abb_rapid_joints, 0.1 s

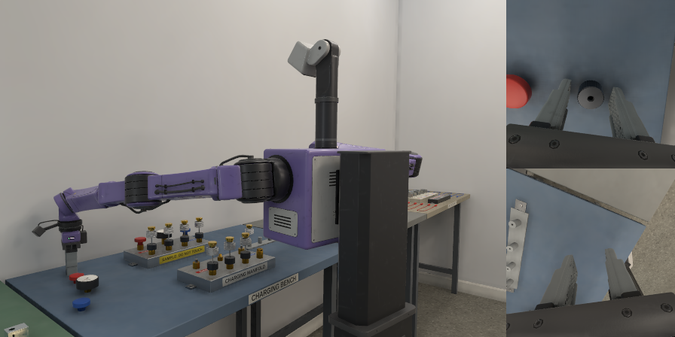R joints 135 88 58 128 57 123 45, 377 -344 181, 0 0 -100, -73 -68 0, 38. L joints 83 46 82 32 -53 -94 -85, 599 549 16, 0 0 -100, 99 -15 0, 50. Torso joints 751. Base. Camera -654 812 405, 79 -62 -6, -62 -79 0
T_ROB_R: MoveAbsJ [135.2,87.6,57.8,127.6,56.7,123.2,44.6], vmax, fine, tool0;
T_ROB_R: g_MoveTo 38.2;
T_ROB_L: MoveAbsJ [82.9,46.4,81.6,31.9,-52.8,-94.2,-85.4], vmax, fine, tool0;
T_ROB_L: g_MoveTo 50.2;
Set_torso [751.2];
Set_base [0.0,0.0,0.0];

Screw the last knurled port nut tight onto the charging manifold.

T_ROB_L: g_MoveTo 10.2;
Set_base [-0.2,0.0,0.0];
